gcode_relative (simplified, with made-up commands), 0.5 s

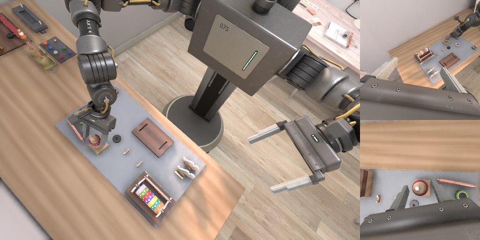R 666 -197 894, 49 9 -87, 18 -98 0, 59. L 494 245 1195, 64 -42 -64, -70 -66 -27, 110. Camera 718 86 1566, -43 -12 -89, -59 79 18

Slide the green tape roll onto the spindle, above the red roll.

T1 G91 G1 X-33.8 Y-10.4 Z16.0 A0.0 B0.1 C-1.0 S59.2
